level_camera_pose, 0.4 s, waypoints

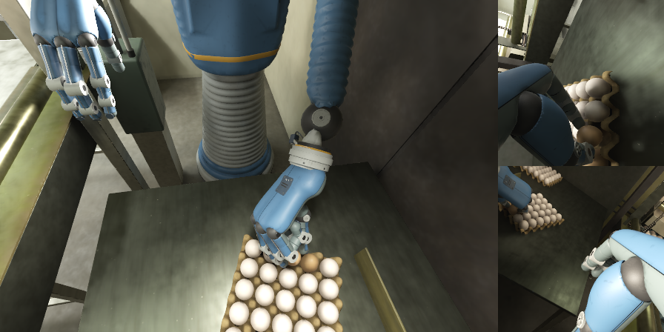R -321 328 481, 0 100 0, 17 0 -99, 154, tips 26 -17 196, 37 167 199, 7 168 200, -22 168 194. L 120 556 159, 34 80 -50, 85 -3 52, 17, tips 27 -45 198, 28 -103 200, 12 -72 101, -19 -69 90. Camera 1481, 3 80 60, 100 -3 0
R420582370500600500517500401154t500500500i500500500m500500500r500500500 L530639290534580450585497552017t500500500i500500500m500500500r500500500

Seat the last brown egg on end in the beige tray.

L530641290533580449585497552001t500491498i501508498m500501500
